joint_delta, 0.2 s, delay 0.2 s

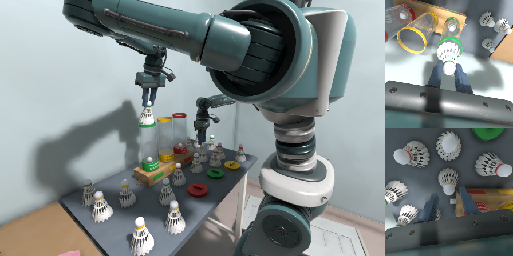R joints 60 42 -83 99 -114 80 -136, 437 -180 113, 1 1 -100, -24 97 1, 44. L joints 110 32 -105 102 -91 77 -109, 503 114 353, 29 1 -96, -2 100 1, 24. Torso joints 482. Base. Camera -77 565 461, 59 -76 -29, -79 -61 0

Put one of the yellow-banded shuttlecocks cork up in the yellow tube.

R475489488467480462489477 L486505494515488489513496
